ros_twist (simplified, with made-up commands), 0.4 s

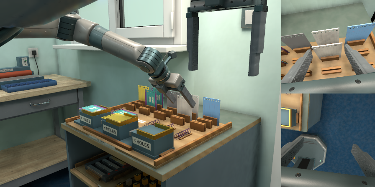R 529 -234 289, 0 0 -100, 0 -100 0, 128. L 826 89 96, 71 0 -71, 0 -100 0, 86. Base. Camera 42 -500 360, 67 71 -23, 72 -69 -3

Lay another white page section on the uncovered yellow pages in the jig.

right_twist: {linear: {x: 0.000, y: 0.000, z: 0.000}, angular: {x: 0.00, y: 0.00, z: 0.00}}
right_gripper: {position: 0.128}
left_twist: {linear: {x: -0.002, y: 0.001, z: 0.000}, angular: {x: 0.02, y: -0.01, z: 0.00}}
left_gripper: {position: 0.072}
cmd_vel: {linear: {x: 0.000, y: 0.000}, angular: {z: 0.000}}
